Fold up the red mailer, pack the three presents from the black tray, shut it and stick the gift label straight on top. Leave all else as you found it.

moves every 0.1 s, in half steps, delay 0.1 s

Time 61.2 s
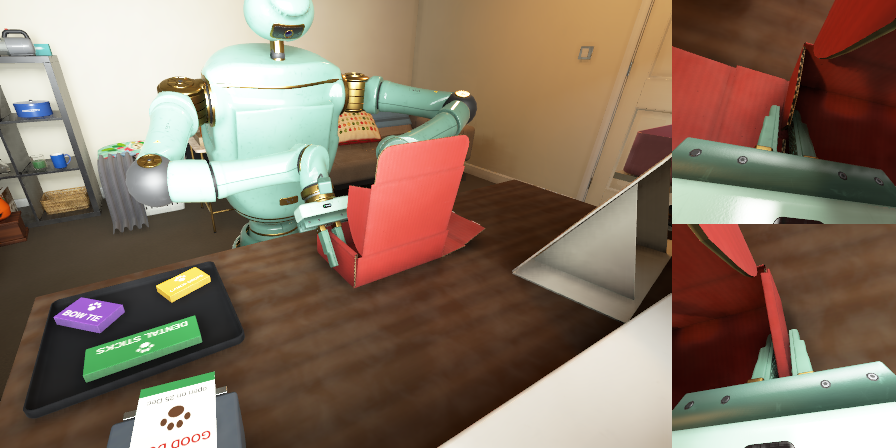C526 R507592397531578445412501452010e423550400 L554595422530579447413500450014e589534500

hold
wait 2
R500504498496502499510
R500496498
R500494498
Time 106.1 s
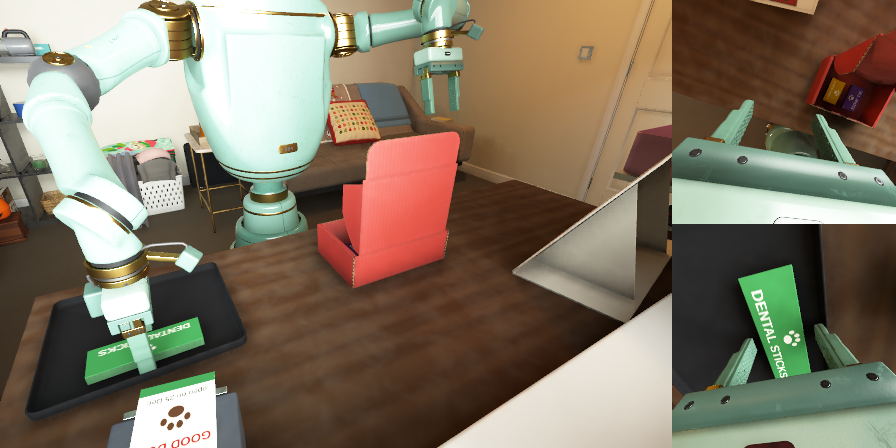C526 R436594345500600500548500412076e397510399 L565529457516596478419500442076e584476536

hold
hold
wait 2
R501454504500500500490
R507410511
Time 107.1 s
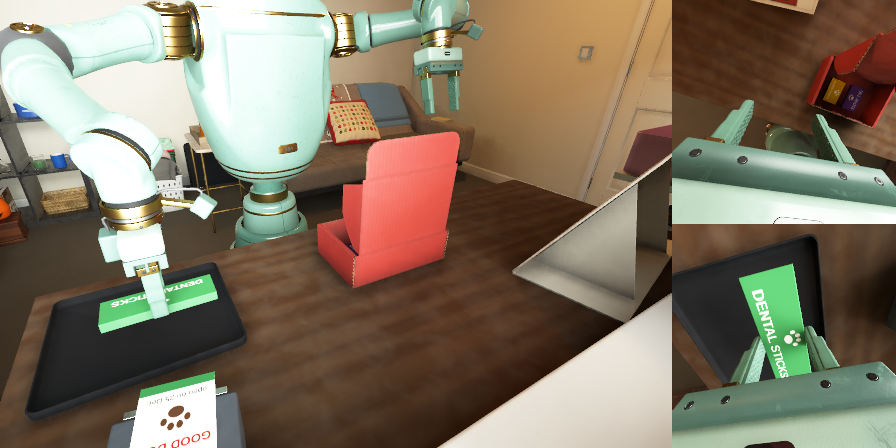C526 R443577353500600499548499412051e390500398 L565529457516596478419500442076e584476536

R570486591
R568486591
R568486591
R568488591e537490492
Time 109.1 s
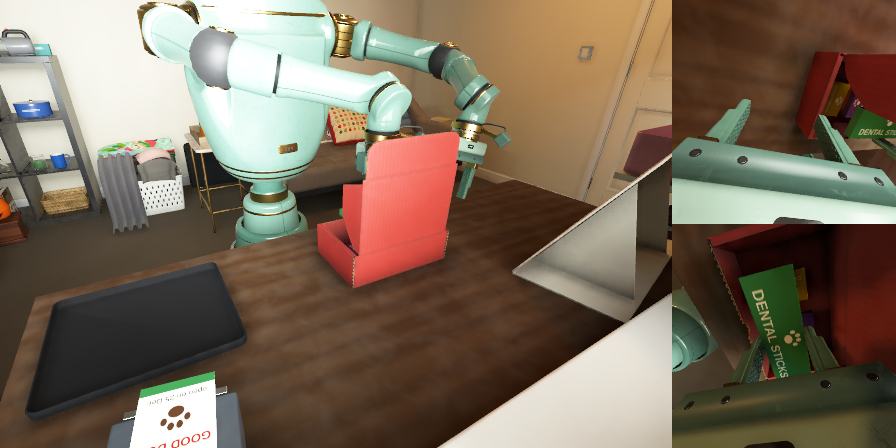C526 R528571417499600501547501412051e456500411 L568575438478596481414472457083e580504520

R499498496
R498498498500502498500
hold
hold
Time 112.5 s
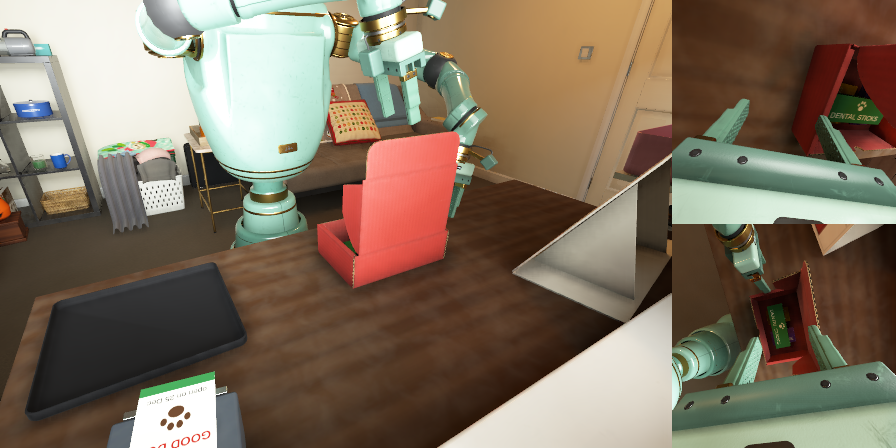C526 R534522405529594518547502412061e445482403 L561585436477595480415471457087e577510516

R529510446502500500500 L502522500
R511508477 L502520502503498497497
R503502493498502500500
hold
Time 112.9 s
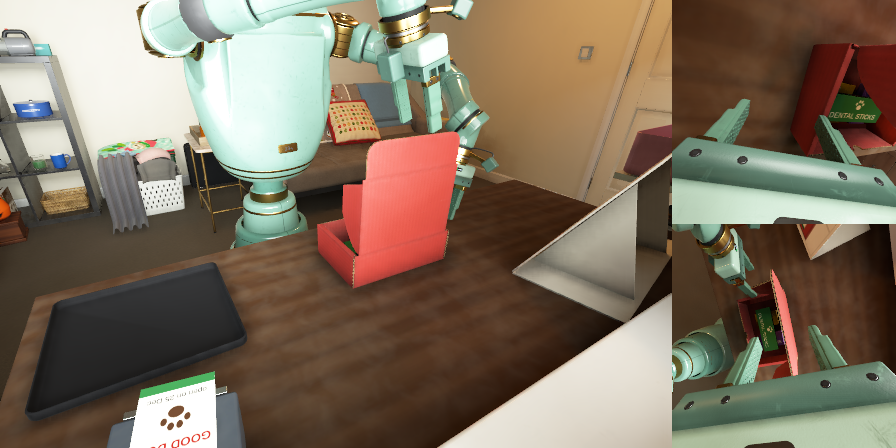C526 R538523396529594520547504412061e455483410 L561585436474594479415468457085e577512517

hold
hold
R502502498
hold
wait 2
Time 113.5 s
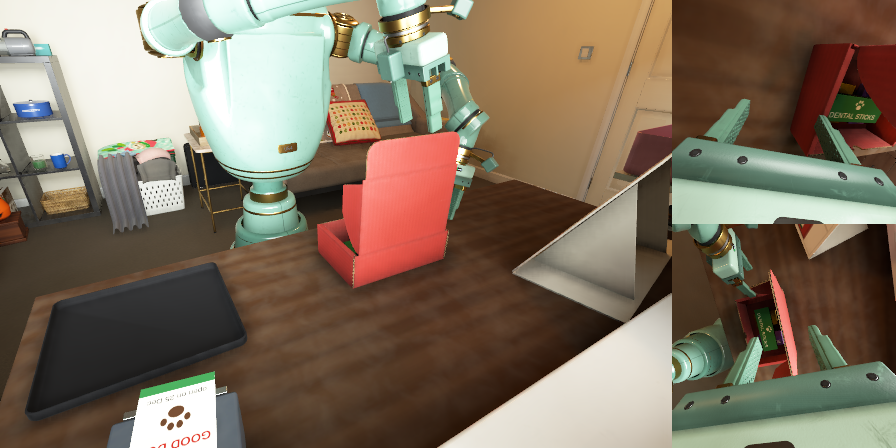C526 R539523396529594519547503412061e455483410 L561585436474594479416468457085e577512517

hold
hold
R503502497
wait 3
R500544498500500500474
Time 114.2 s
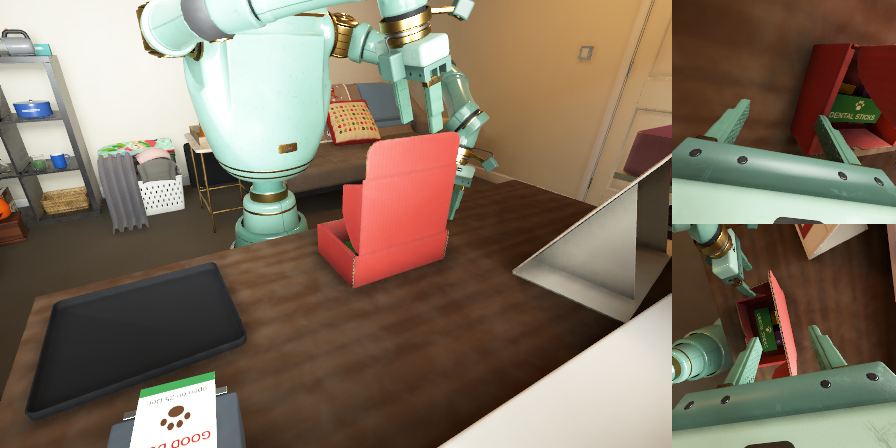C526 R539523396529594519547503412061e456483410 L561585436474594479416468457085e577512517

R498582500500500500460e487540489
R498566500500500500460
R500524498500500500481
hold
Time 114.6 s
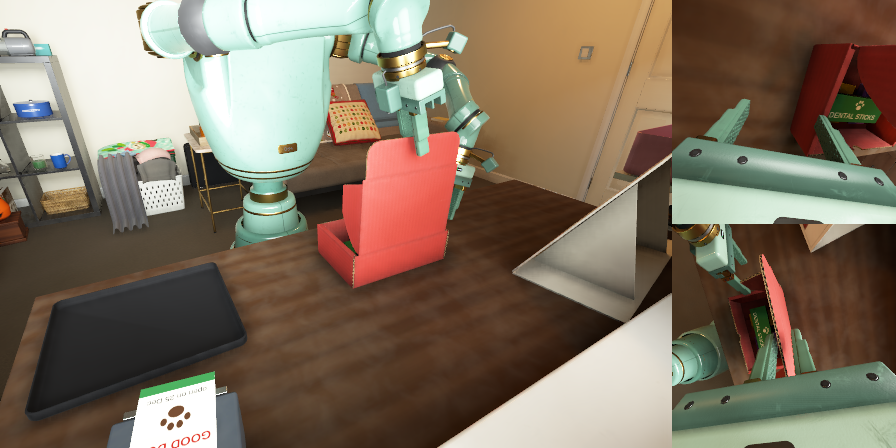C526 R539534396529594519547503412020e454488408 L561585436474594479416468457085e577512517

R502500498500500500491
R502500500496500499500
R500500500488500494500
R498502502479500488500
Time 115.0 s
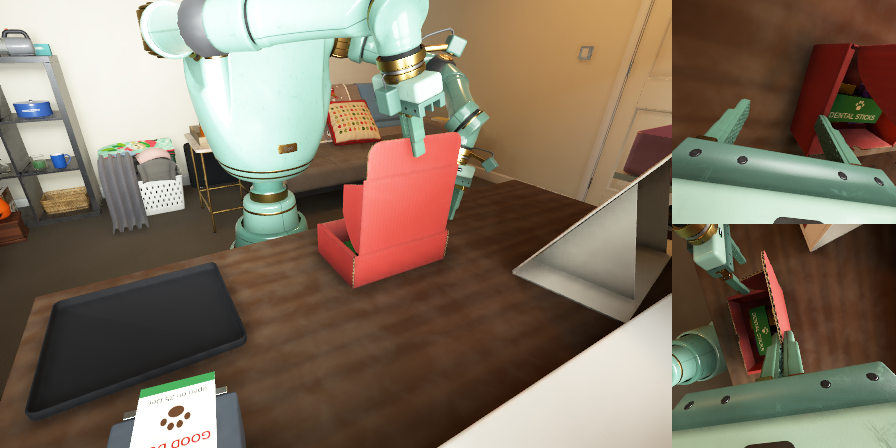C526 R539535396529594517547502412002e454489408 L561585436474594479416468457085e577512517

R498504502472500484500
R498506502467500483500
R498506502465500483500
R498508502465500483500
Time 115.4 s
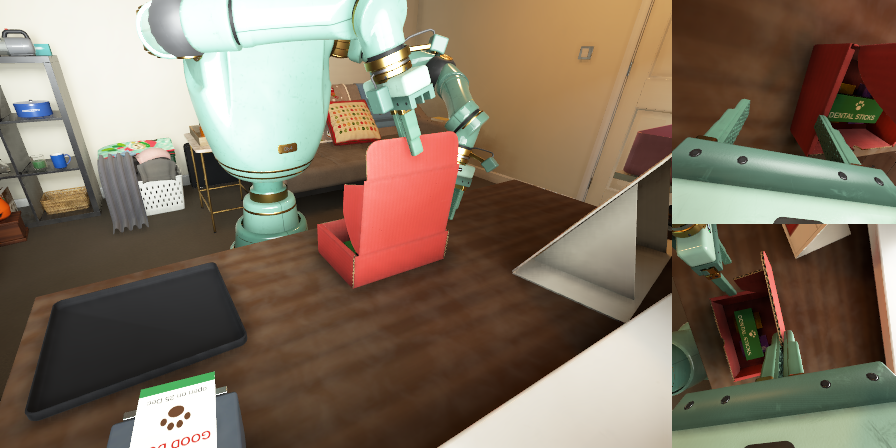C526 R538535397539592500545480413002e444489403 L561585436475594479416468457085e577512517

R500508500465500483500
R500510500463500484500
R500512500463500484500
R500512500465500483500
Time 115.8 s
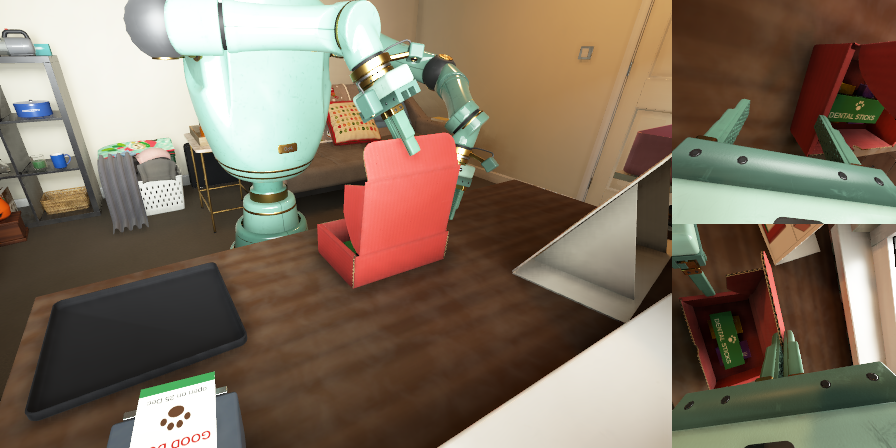C526 R537536398551583477541453422003e438489400 L561585436475594479416468457085e577512517

R502514498465500483500
R502514498465498483500
R502514498466498485500
R502516498468500485500e498530502
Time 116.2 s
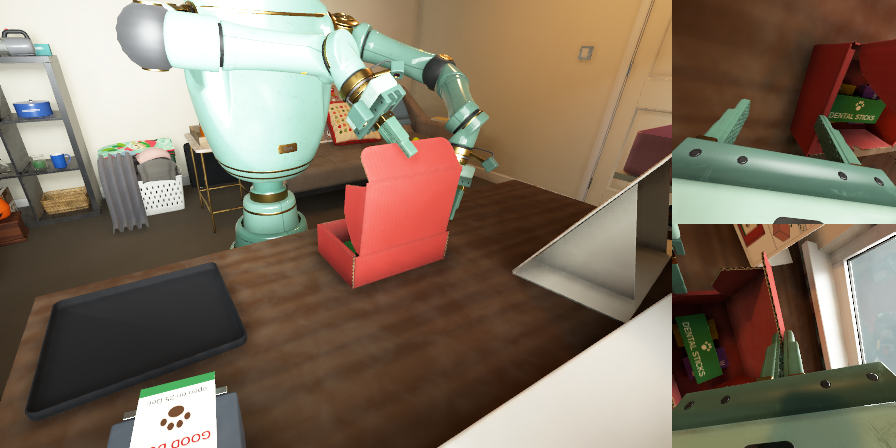C526 R537537399562566457533429437002e435494399 L561585436475594479416468457085e577512517

R503516497466500485500e501532504
R503516495466500485500e504538507
R503516495468500485500
R503516495468500485500
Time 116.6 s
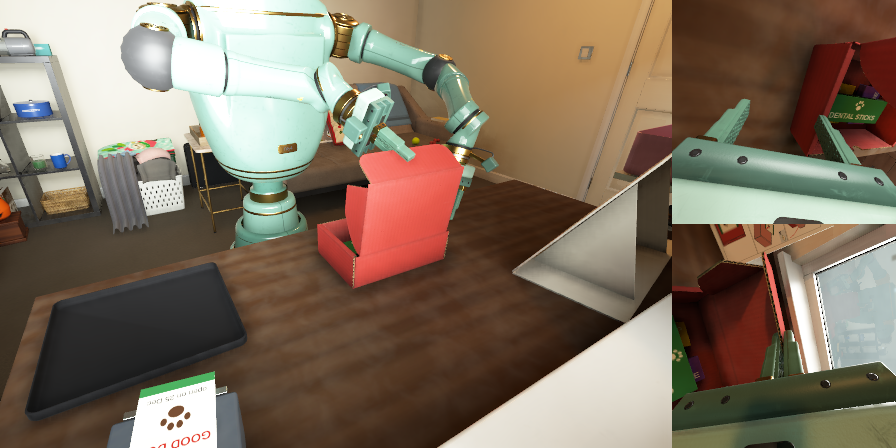C526 R537539399569545443522412457002e435501400 L561585436475594479416468457085e577512517

R503518495466500485500
R503518493466500485500
R503518493468502485500e509534514
R504518491468502485500
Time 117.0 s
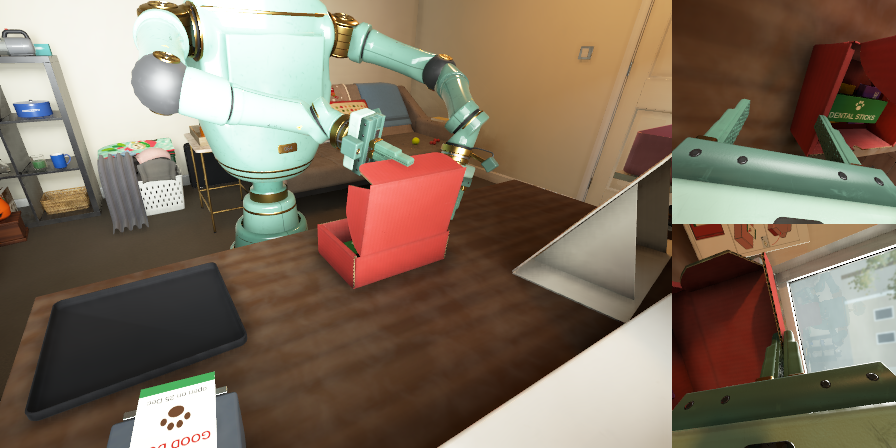C526 R537541399574520435509402481002e435511402 L561585436475594479416468457085e577512516

R503516495470502486500
R493510514482502494500
R481504535498502502500
R473500551517502511500e487510499
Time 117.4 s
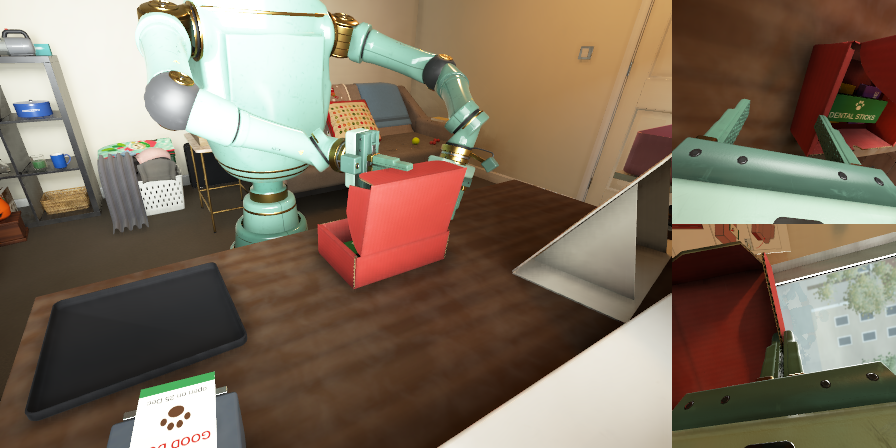C526 R537543400575498434498400501002e436517405 L561585436475594479416468457085e577512517

R467502561528502516500e485508497
R466510565533500519500e486514503
R467518563533500519500e489520507
R473524553535498519500e493518506
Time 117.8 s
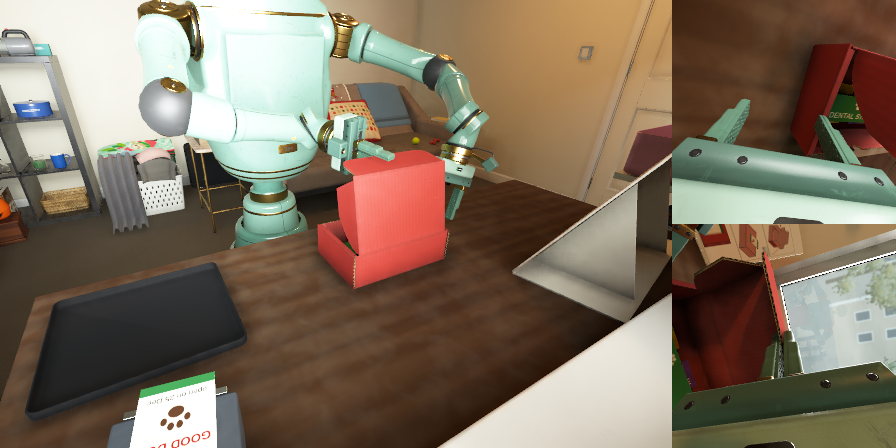C526 R530543413573516434508401485002e433520405 L561585436475594479416468457085e577512516

R481522541535498521528e495510503
R492504520535498521500e499492496
R500482502535500519540e501472487
R502462500535500519500e504462483
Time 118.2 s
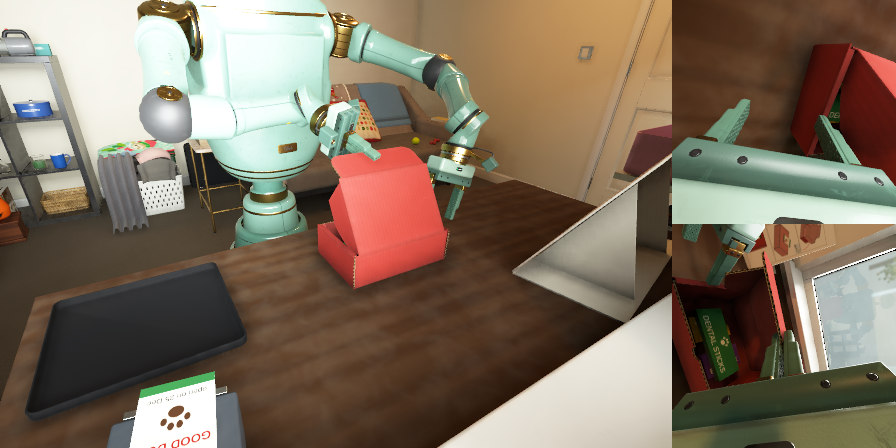C526 R525545422569541441520410461002e432522406 L561585436475595479416468457085e577512516

R499448504535498517540e506456482
R503444495533498517532e508448482
R512444479533500519518
R518446469533502519500
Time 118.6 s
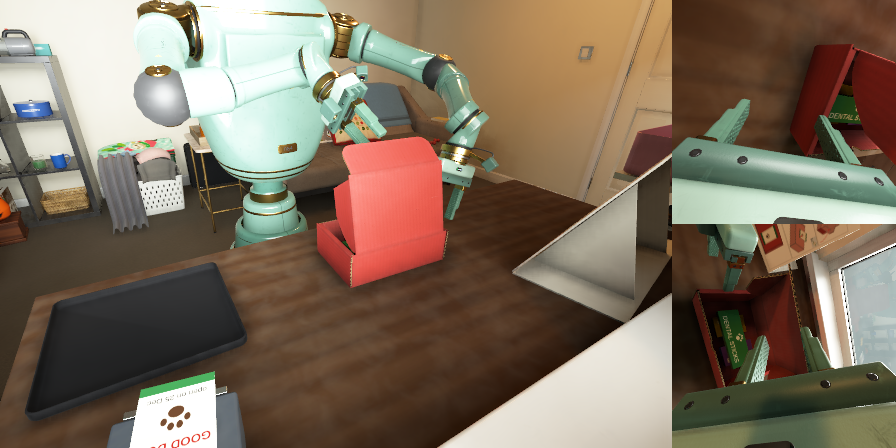C526 R525535421562563454531426441042e434513403 L561585436475594479416468457085e577512516

R521452465533502519525
R525478455533500519500
R527504449533500519508
R529522446533502519500
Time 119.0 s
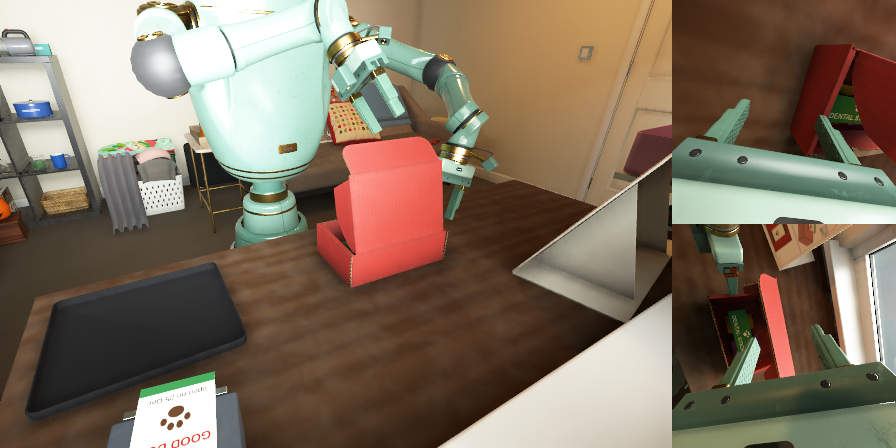C526 R529526414552581471540448425067e437502401 L561585436475594479416468457085e577512516

R529524446529502518500
R519516465517500511500
hold
hold
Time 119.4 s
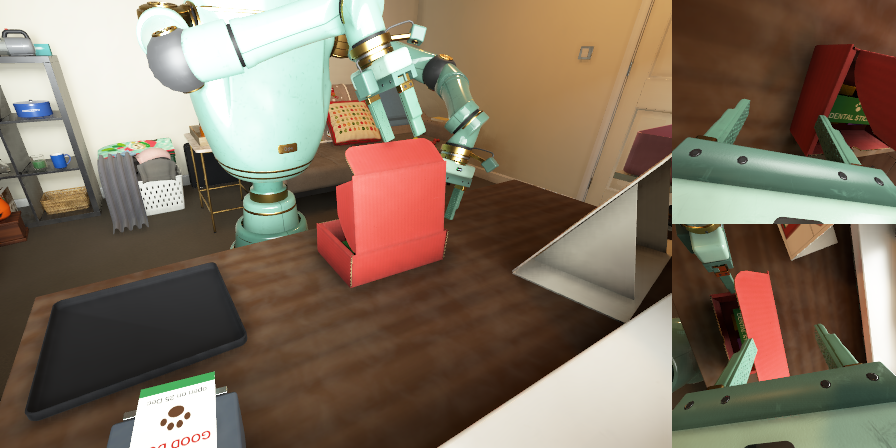C526 R534530404541591489545469416076e443501403 L561585436475594479416468457086e577512517

hold
R501524496500504500500
R500544498
R491556516505504503500
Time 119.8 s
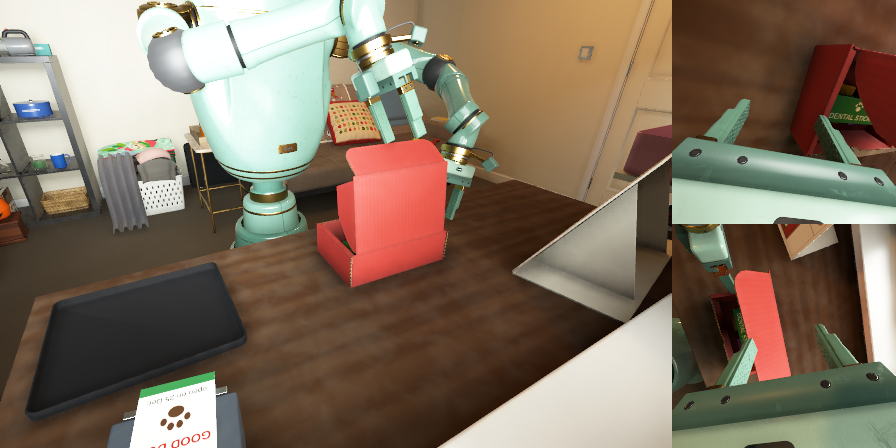C526 R534532404541590488544469416076e442502403 L561585436475594479416468457085e577512516

R481560535509502504497
R479562542
R482562537500500502491
R482560537496500501500
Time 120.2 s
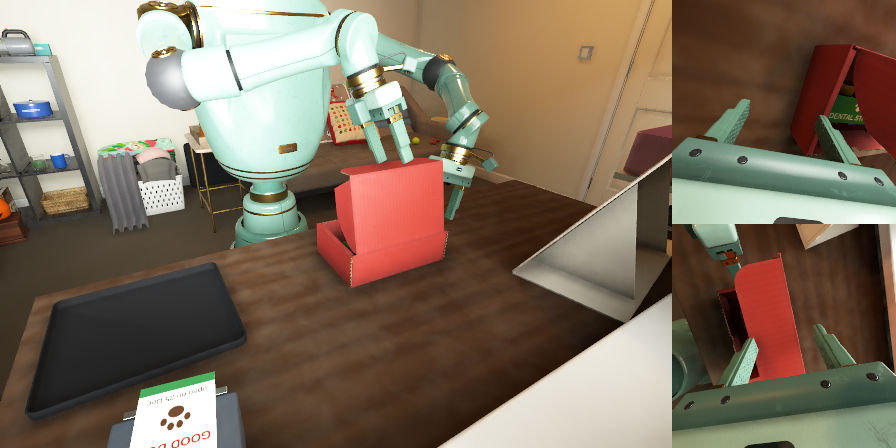C526 R531544410539592492543474414073e439509403 L561585436475594479416468457085e577512516

R482556537493500497489
R483554535490500494500
R486552528487500495494
R490550521482500494500
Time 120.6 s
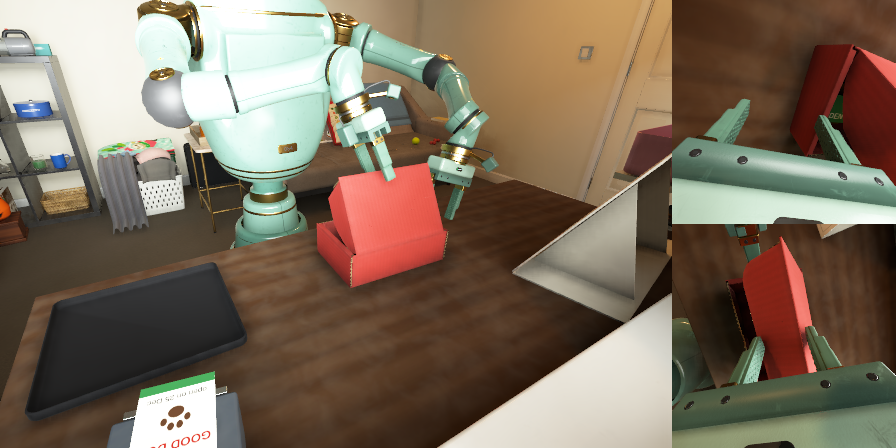C526 R527555418541590488542469415055e435516405 L561585436475594479416468457085e577512516

R495548513482500492495
R497542507481500490500
R498536502479498490495
R500532500479500490500
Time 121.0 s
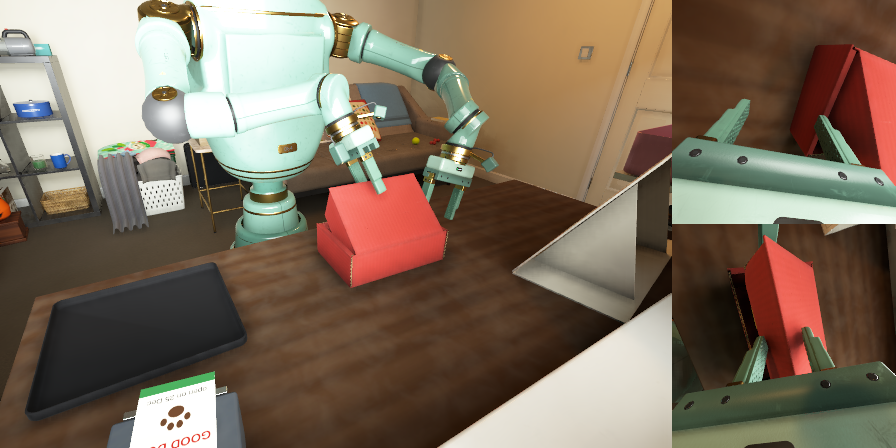C526 R525564422547585476540456420046e433524407 L561585436475594479416468457085e577512516

R500530500482500492496
R498528502488500494500
R499526504493500497495
R497524507
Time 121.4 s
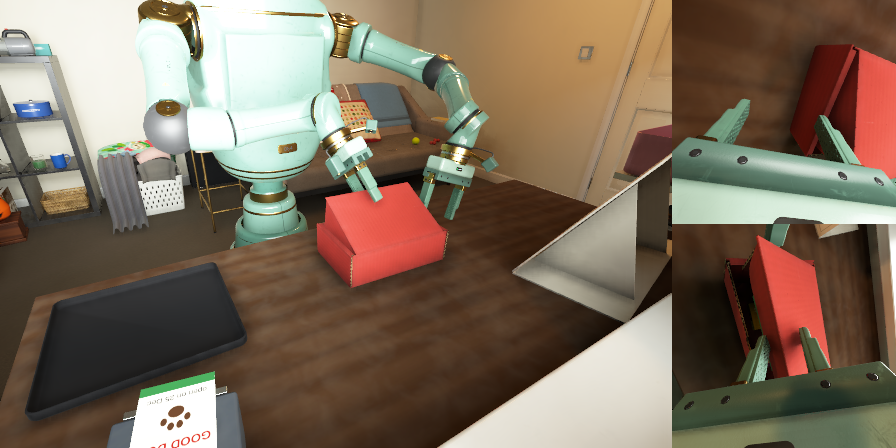C526 R525570423552579466537444426040e431529410 L561585436475594479416468457085e577512516

R498520509500500500513
R500518518509500504500
R504516528516500509512
R502516528521500512500
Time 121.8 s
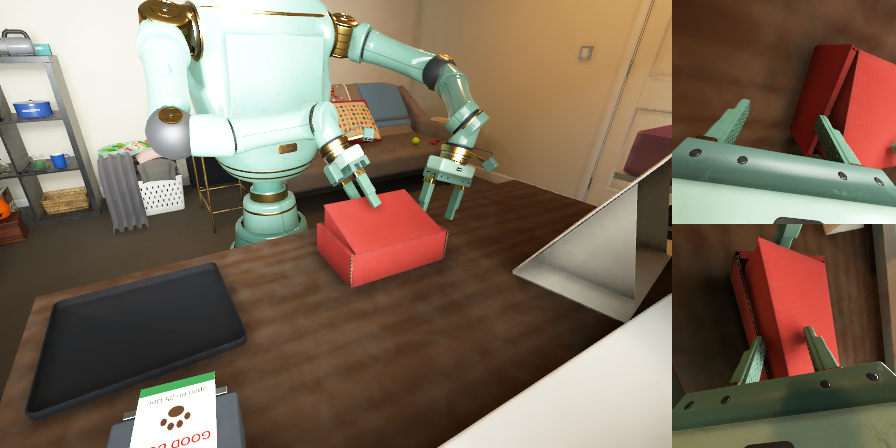C526 R524574426551579467537445426051e431531411 L561585436475594479416468457085e577512516

R497518523521500512500
R495518515518500508500
R496520509516500507500
R497520505513500505500
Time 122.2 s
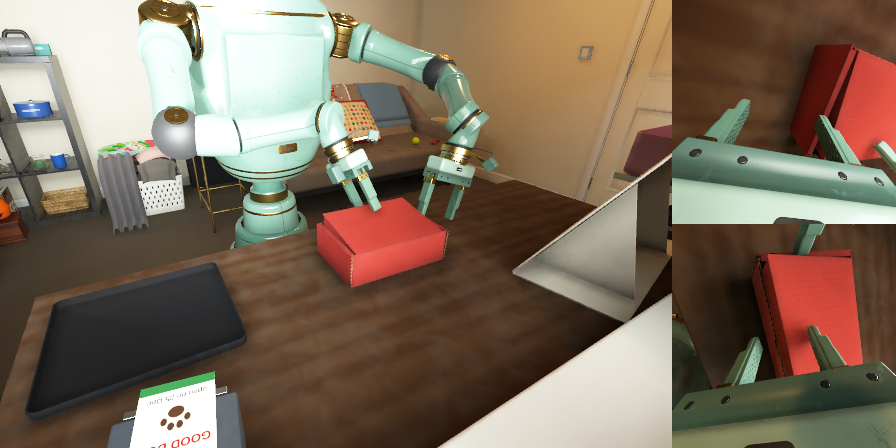C526 R523577431545586478541458419061e433532412 L561585436475594479416468457085e577512516

R498520502510500506500
R500520502
R500520502
R500514500
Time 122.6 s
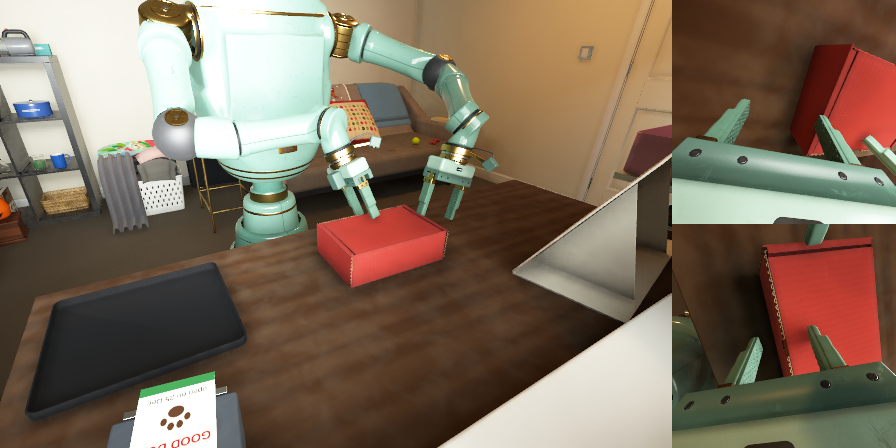C526 R523581432542589484542465416060e433532413 L561585436475594479416468457085e577512516

hold
hold
R497470497 L500480502
R493432487502500502497 L496444499504500491491e512458497
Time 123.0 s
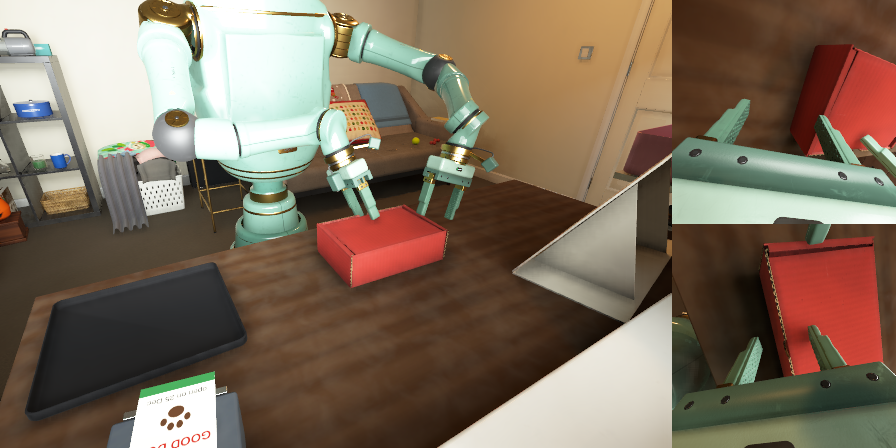C526 R523582432543589483542464417061e432533413 L561585436475594479416468457085e577512516

R477430460496502499500 L475426481501500487500
R452458433490502500496 L454438468500500484490
R442482415486504501500 L438456455500498482500
R440496409485504499500 L433470448500498482489
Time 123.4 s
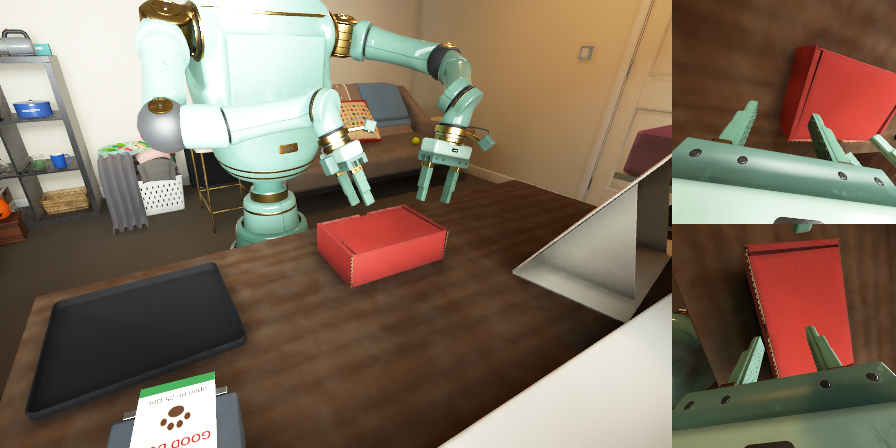C526 R518570424543588480541462417055e427527407 L556573432482596480414475456066e578503513

R441500413485502499500 L433476450497498480500
R439500413485502499496 L431474448497500480490
R439500413485504499500 L429474449497500480500
R439502411485504499497 L428476447497498480490
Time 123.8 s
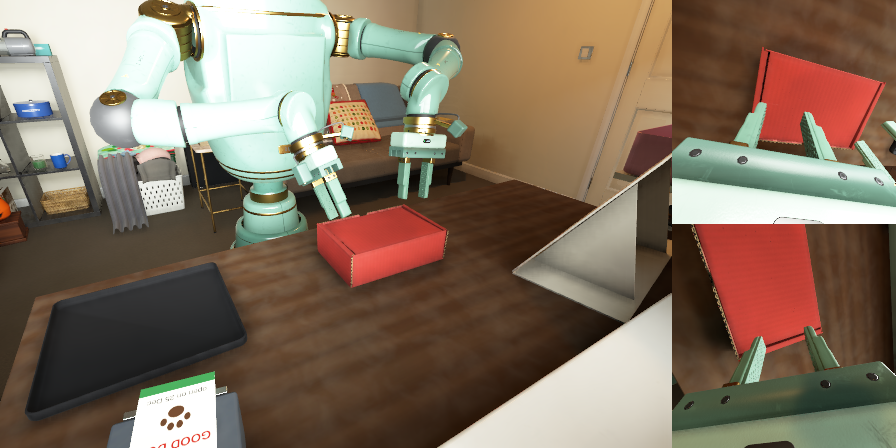C526 R505570405543585470539453421051e411523403 L542567421497598479411487455045e571498499

R441502411484504500500 L431476448497498480500
R439500411484504500500 L436476451498498482500
R439500413485504499500 L460484470499500488500
R441500413485504499496 L486494491499500496500
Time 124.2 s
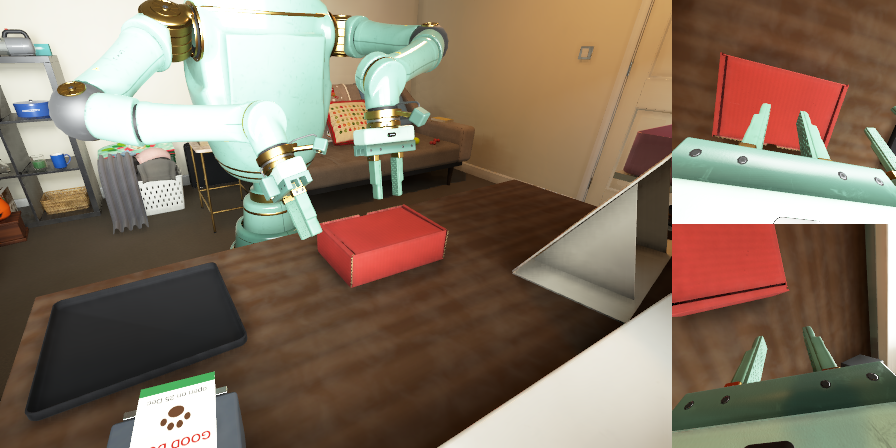C526 R492570385542581459537444426048e397520402 L527562410511597477411499454035e557494484

R442500415485504499500 L500498500
R439500413484504500500
R439500413484502500500
R439500413485502499495
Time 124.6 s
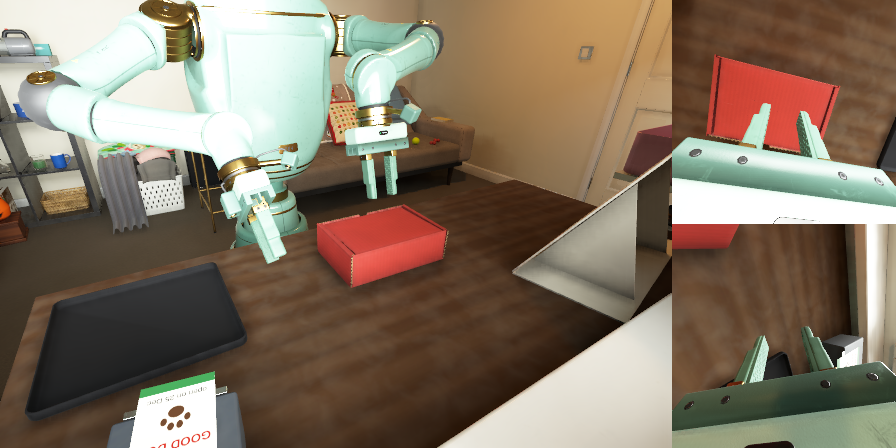C526 R480570367541576450534436431044e386516404 L525561408512597477411501454035e555493482

R439498413485504499500
R439498413485504497500e474482504
R439498413485504497500
R439498413484504500496
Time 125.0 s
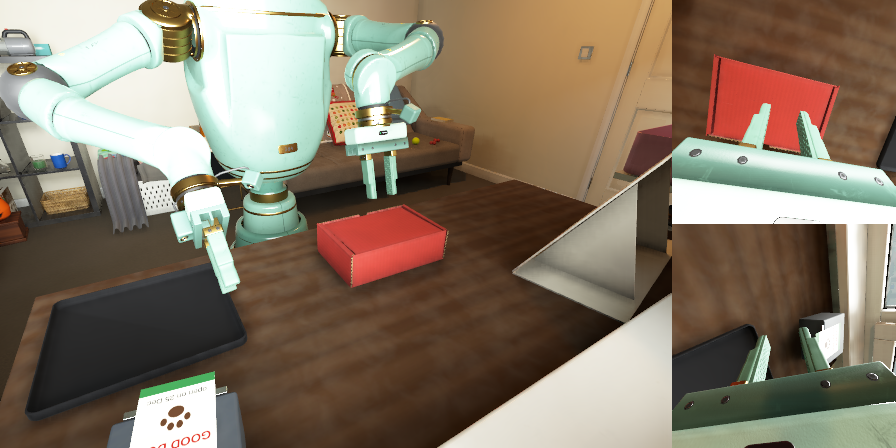C526 R467571348540570441533429438039e379513405 L525561408512597477411500454035e555493482

R440500415484504500500
R445500420485502499500
R464498451
R488498484
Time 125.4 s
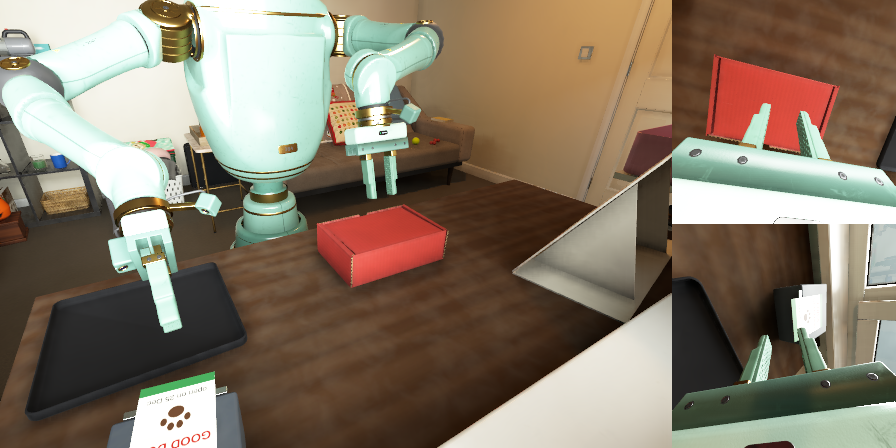C526 R454571329539562433531422446035e377512406 L525561408512597477411500454035e555493482

hold
hold
hold
hold
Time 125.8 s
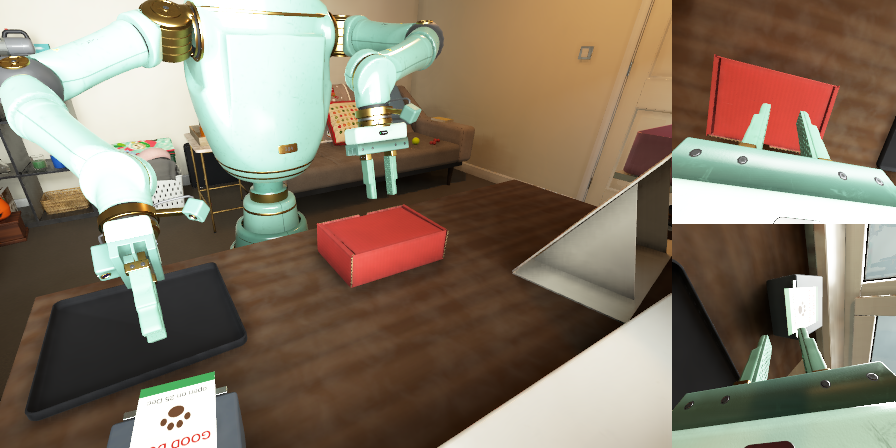C526 R453570327539562432531421446035e377511406 L525561408512597477411500454035e555493482

hold
R501498504
hold
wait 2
R505506493486502493500
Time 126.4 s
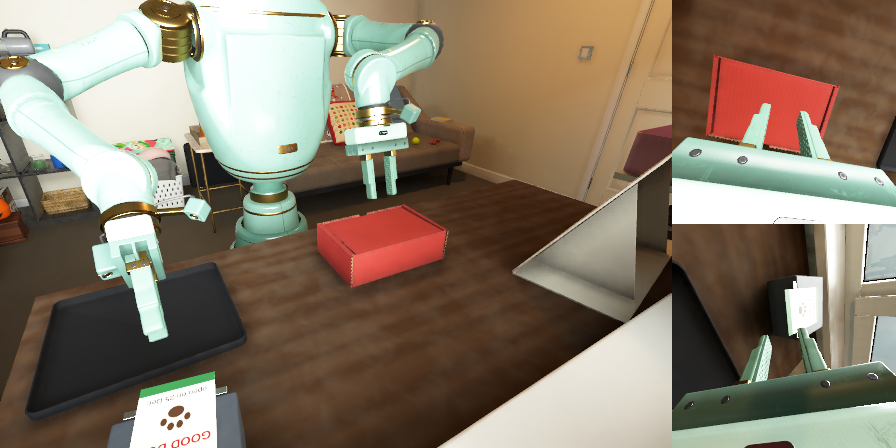C526 R453570327539562432531421446035e376511406 L525561408512597477411500454035e555493482

R511514487476502483497
R515518486471500480500
R515516486468500478497
R515514486468500478500
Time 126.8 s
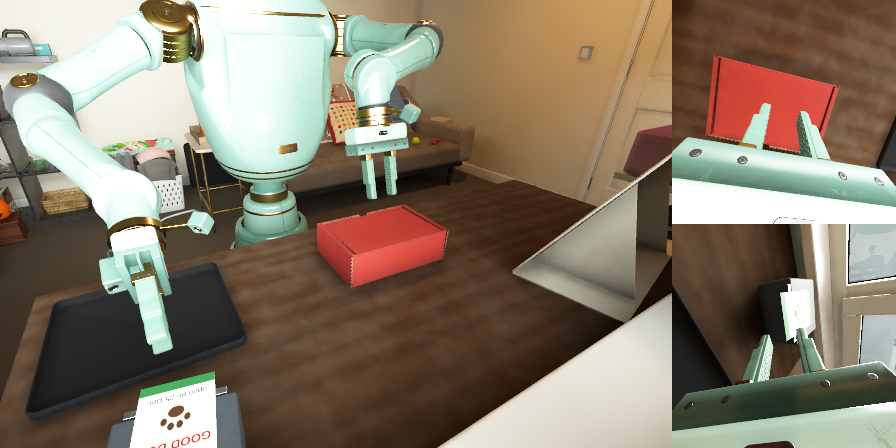C526 R455573325544548424523412458032e378519409 L525561408512597477411500454035e555493482

R515514484471500480500
R519512473476502483500
R523514464480502486497
R521512466
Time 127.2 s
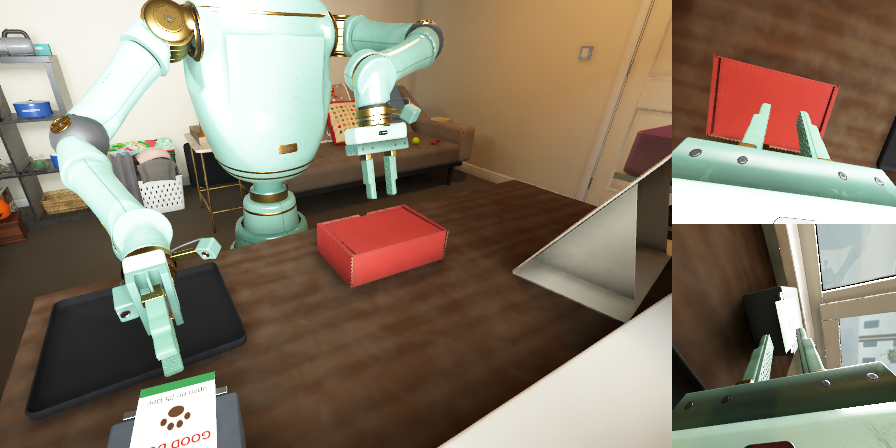C526 R458576320549525417509403476031e385537417 L525561408512597477411500454035e555493482

R515512478
R509500488
hold
hold
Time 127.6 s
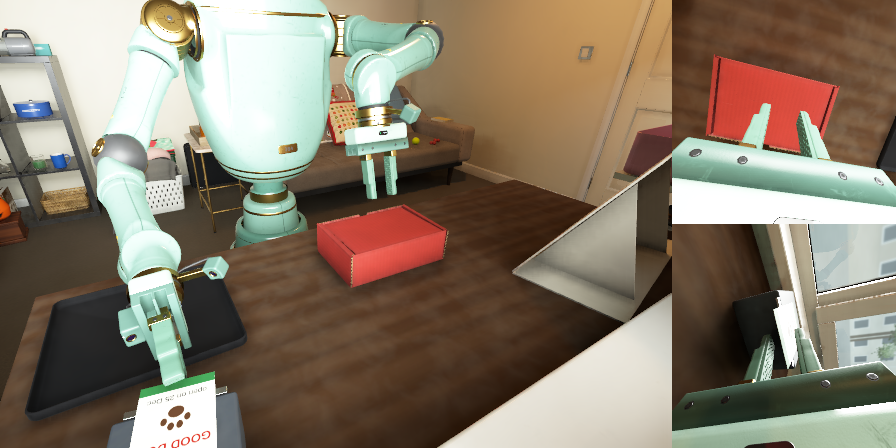C526 R462578315549520415506402480028e398545420 L525561408512597477411500454035e555493482

R498500500500500500472
hold
hold
hold
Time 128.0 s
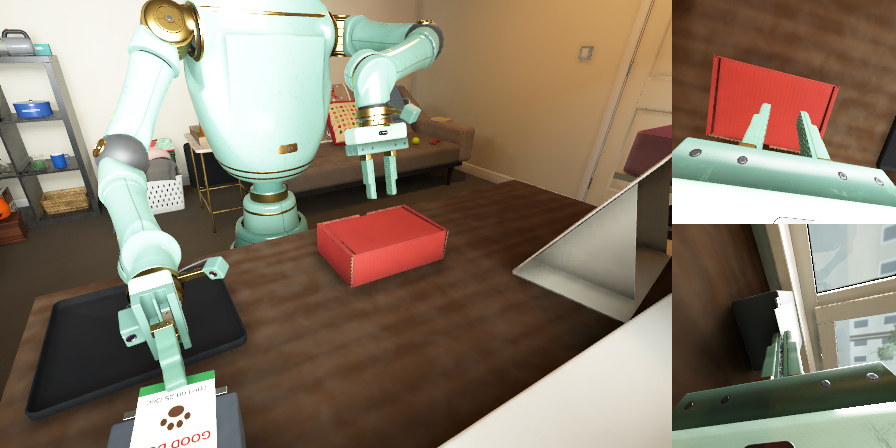C526 R462577315549519415506402481000e398545420 L525561408512597477411500454035e555493482

R500508502
hold
hold
R498492502
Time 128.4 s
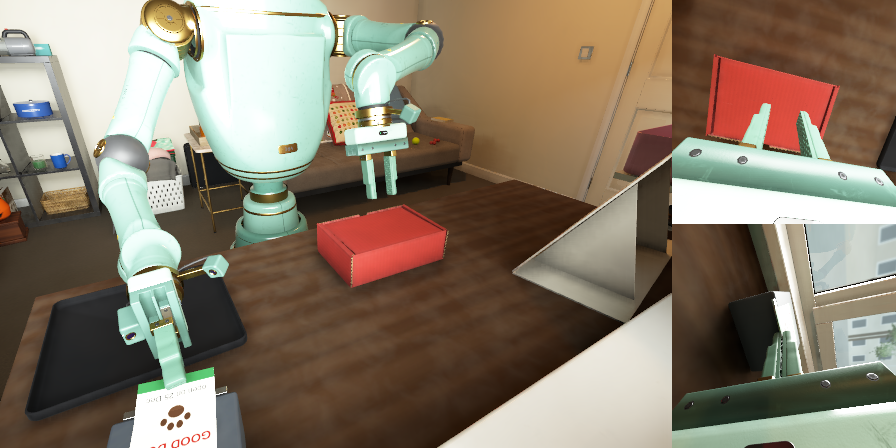C526 R462577315549519415505402481000e398545421 L525561408512597477411500454035e555493482

R499478504
R497468507
R498460509
R502438518
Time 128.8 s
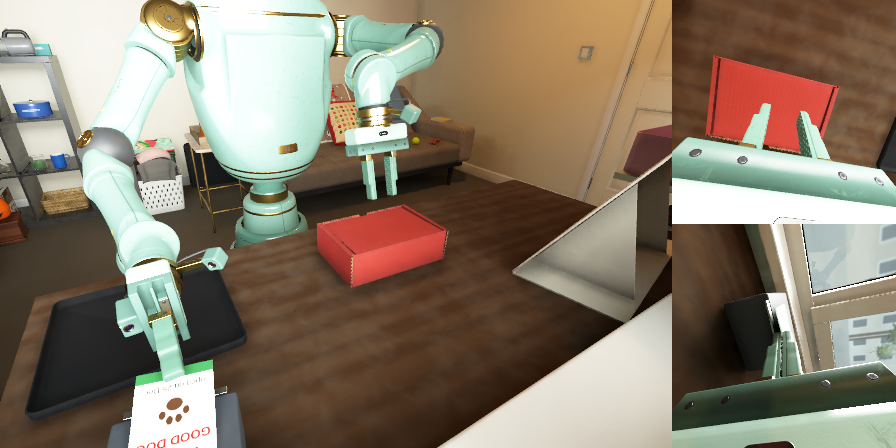C526 R462573315549520415506402481000e392540417 L525561408512597477411500454035e555493482

R508424533
R524446562
R546478584500496500500
R556498594500494500500e493512514
